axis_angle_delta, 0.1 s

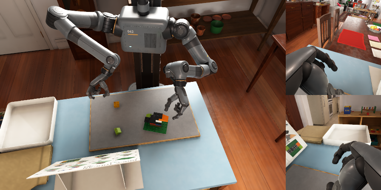R 501 -196 140, 61 16 -77, 26 -97 0, 26, tips 18 17 108, 27 75 109, 6 44 75, -13 40 66. L 580 195 178, 48 -49 -72, -67 -74 6, 26, tips 17 -17 123, 26 -76 125, 6 -44 75, -13 -40 67. Base. Camera 1116 147 1029, -59 -10 -80, -12 99 -3

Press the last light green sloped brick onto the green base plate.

right position: -0.1 -4.7 1.2; rotation: 0.04 -0.69 0.72 2.8; thumb: 0.0 0.0 0.0; index: 0.0 0.0 0.0; middle: 0.0 0.0 0.0; ring: 0.0 0.0 -0.1
left position: 1.5 -5.0 0.0; rotation: -0.29 0.09 -0.95 2.4; gripper: 2.6; thumb: 0.0 0.0 0.0; index: 0.0 0.0 0.0; middle: 0.0 0.0 -0.1; ring: 0.0 0.0 0.0
base: 0.0 0.0 0.0
